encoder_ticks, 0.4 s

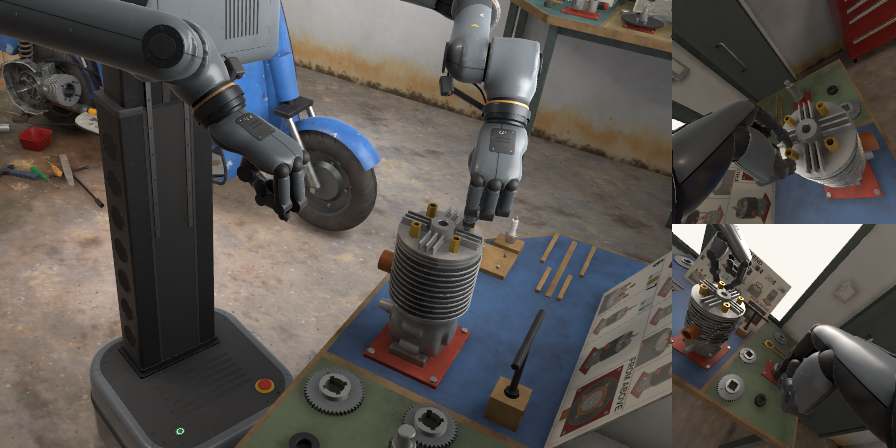R joints 79 90 -78 119 -104 40 -145, 535 -164 295, 13 5 -99, 92 37 14, 0, tips 24 44 81, 23 47 124, 6 44 75, -13 41 67. L joints 63 60 -61 102 81 -52 3, 632 111 243, 0 0 -100, -64 77 0, 5, tips 16 -31 123, 25 -60 124, 6 -45 69, -13 -40 62. Torso joints 706. Base. Camera 1097 -606 755, -60 58 -55, 65 76 9
2943,3078,1160,3396,861,2505,398,0,24,44,81,23,47,124,6,44,75,-13,41,67,2760,2732,1354,3203,2964,1453,2086,5,16,-31,123,25,-60,124,6,-45,69,-13,-40,62,706,0,0,2048

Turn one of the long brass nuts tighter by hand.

2943,3078,1160,3396,862,2504,397,0,23,44,80,24,47,124,6,43,75,-13,41,66,2768,2732,1355,3203,2972,1440,2088,7,16,-30,123,25,-63,125,6,-44,74,-13,-40,67,706,0,0,2048
